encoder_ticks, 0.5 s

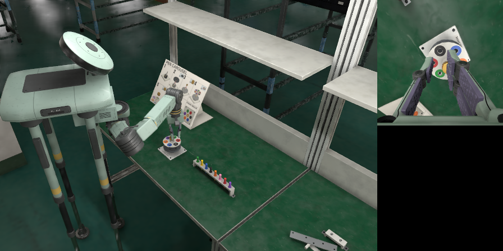R joints 91 110 -64 134 -58 93 145, 511 -83 933, 0 0 -100, -99 10 0, 23. Torso joints 585. Base. Camera 199 -1408 2013, 22 77 -60, 96 -28 0
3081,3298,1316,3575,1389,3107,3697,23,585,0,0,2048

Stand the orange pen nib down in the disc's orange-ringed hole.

3088,3228,1247,3406,1270,3184,3382,20,586,0,0,2048
